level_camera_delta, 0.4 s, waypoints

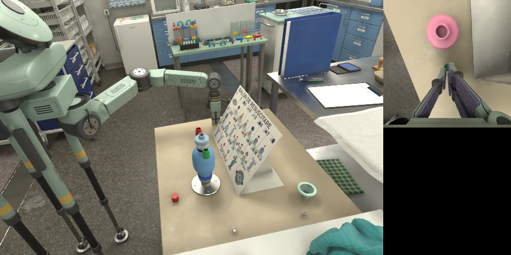R 64 735 1100, 0 100 0, -1 0 -100, 3. Base. Camera 767, -5 57 82, 100 10 0

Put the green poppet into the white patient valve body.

R499348494500550500497
